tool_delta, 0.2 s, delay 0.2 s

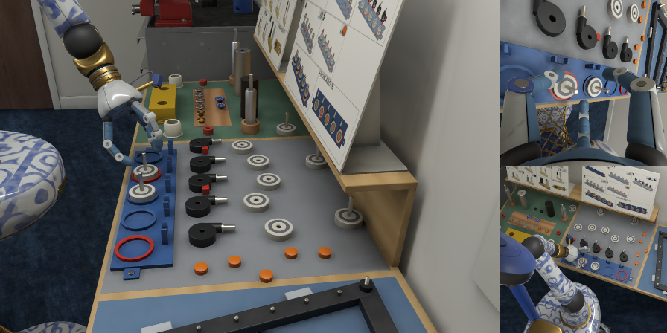R -203 405 791, 51 77 -39, -22 -32 -92, 66, tips 0 -41 146, 35 20 147, -36 21 146. Base. Camera 479, 1 49 87, 100 -1 0

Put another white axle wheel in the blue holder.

R560490517498514496499t500500500i500500500m500500500
